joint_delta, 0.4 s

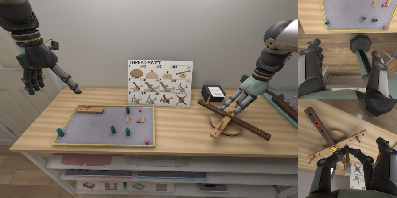R joints 127 34 -136 76 -76 37 4, 607 -345 216, -2 5 -100, -49 87 5, 2, tips 0 -12 144, 23 78 145, 0 8 146, -23 89 140. L joints -15 143 25 102 -76 49 -142, 469 366 356, 0 0 -100, 0 -100 0, 126, tips 0 76 145, 23 -74 147, 0 -74 147, -23 -74 147. Torso joints 726. Base. Camera 139 9 613, 77 9 -64, 11 -99 0

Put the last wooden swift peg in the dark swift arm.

R496507494496503497490498t500514493i500500500m500478488r500500500 L500501500500500500500500 B500500500
